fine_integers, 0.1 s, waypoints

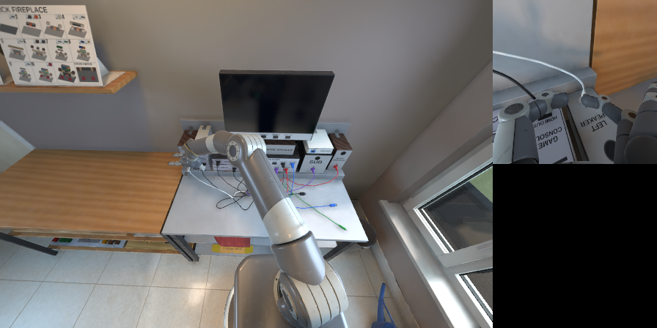R 731 474 131, 36 30 -88, 18 91 38, 20, tips 0 -23 158, 30 125 157, 0 21 160, -30 125 157. Base. Camera 20 154 920, 68 -3 -74, -4 -100 0
73117,47444,13115,3473,27465,5037,2000,0,-2255,15758,3034,12509,15667,0,2075,15983,-3035,12482,15693,0,0,0

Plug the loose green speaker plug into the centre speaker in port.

70033,42343,13621,4510,27417,4592,1994,0,-2273,15770,3034,12454,15742,0,2037,15988,-3034,12566,15629,3,0,-3
